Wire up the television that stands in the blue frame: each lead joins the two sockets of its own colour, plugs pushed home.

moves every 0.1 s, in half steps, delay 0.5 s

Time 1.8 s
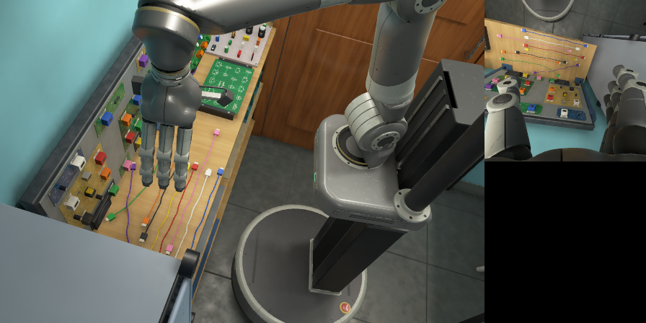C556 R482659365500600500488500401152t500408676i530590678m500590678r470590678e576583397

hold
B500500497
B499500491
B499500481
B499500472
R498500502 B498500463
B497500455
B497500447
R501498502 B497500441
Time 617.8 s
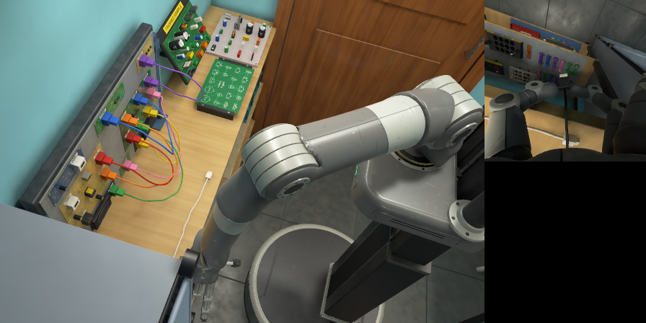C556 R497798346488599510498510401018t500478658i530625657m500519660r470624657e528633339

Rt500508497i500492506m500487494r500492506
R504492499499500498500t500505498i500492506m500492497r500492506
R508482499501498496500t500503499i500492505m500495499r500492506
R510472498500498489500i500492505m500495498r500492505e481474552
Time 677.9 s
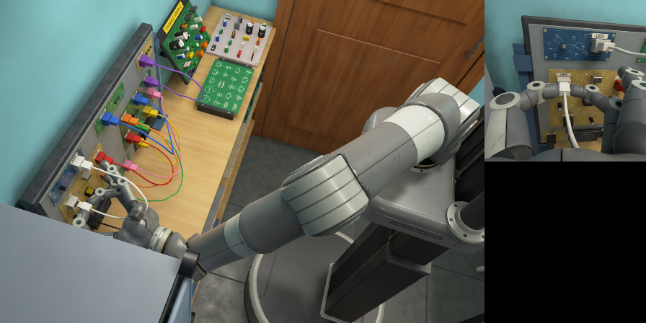C556 R433709352407495536536500593012t500480657i530598674m500515660r470598674e542625320

R501500502
hold
R500498500499500498500
R496498501497498492500
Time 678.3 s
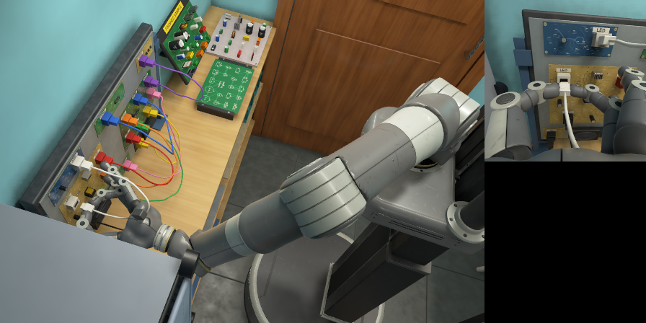C556 R434711353406495533533500594011t500481657i530597675m500515659r470597675e542626320

R492496503497498486500
R491496503496498484500
R491498503496498484500
R492498503
R494498502
hold
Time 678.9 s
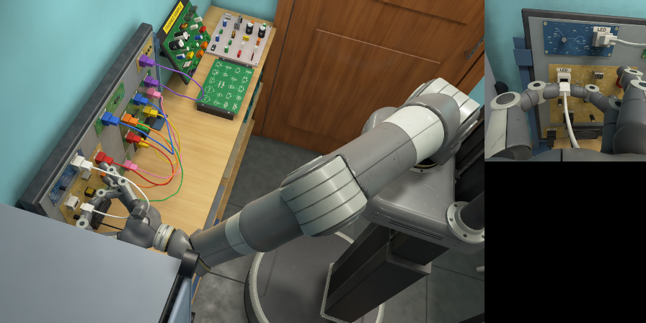C556 R434711353406496533533500595011t500481657i530596676m500515659r470595676e542625321

hold
hold
R494498502
R491498503
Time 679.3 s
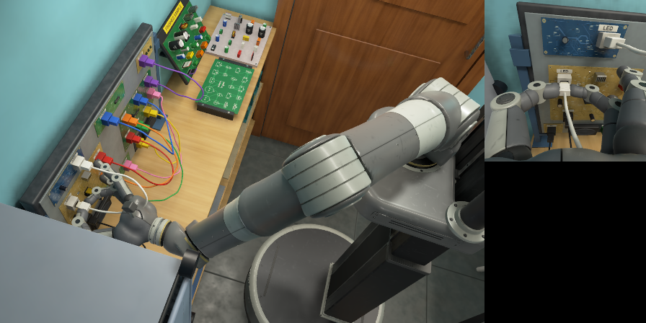C556 R431711353405507531531499595011t500481657i530596676m500515659r470595676e541618324

R489498506
R488498507
R484498508
R483498511
R479496512
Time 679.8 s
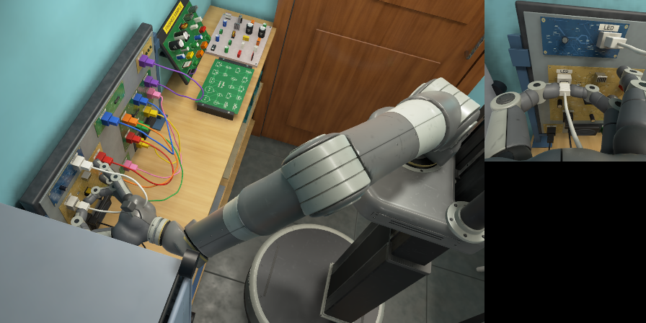C556 R431711354405508531531499595011t500481657i530596676m500515659r470595676e541618324

R477496513
R476496515
R478496516
R475496518
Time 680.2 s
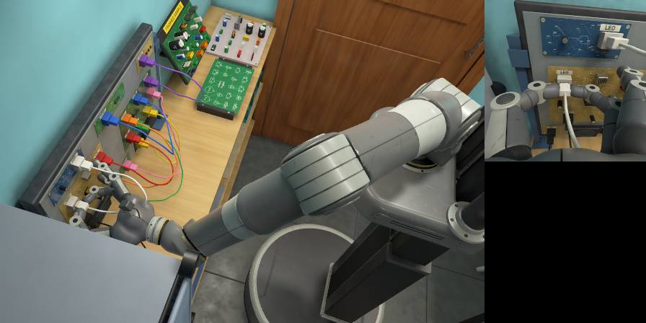C556 R430711354405508531531499595011t500481657i530596676m500515659r470595676e540618325

R471496521
hold
hold
R484498510500502500500
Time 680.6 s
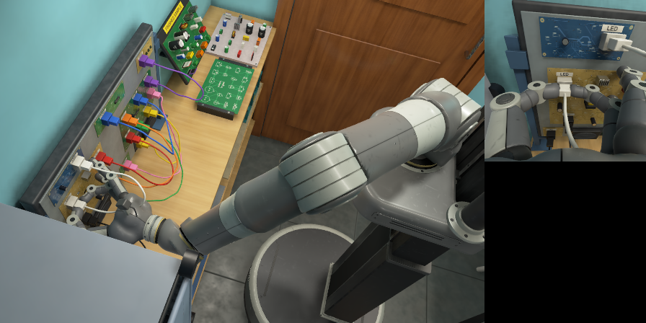C556 R428711354405508531531499595011t500481657i530596676m500515659r470595676e540619326

R495500504
R497500503
R496500501
R495500504
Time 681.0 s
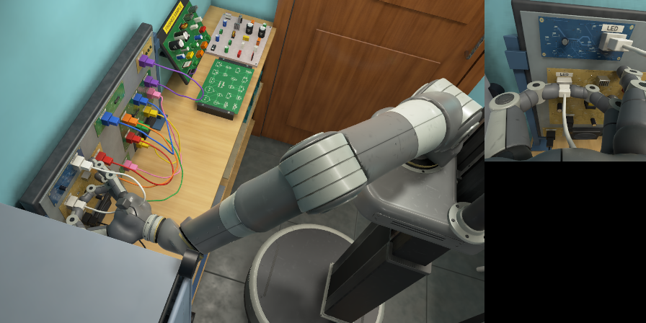C556 R428711354405508530530499595012t500480656i530596676m500515658r470595676e539619326

hold
R498500501 B500500500
hold
hold
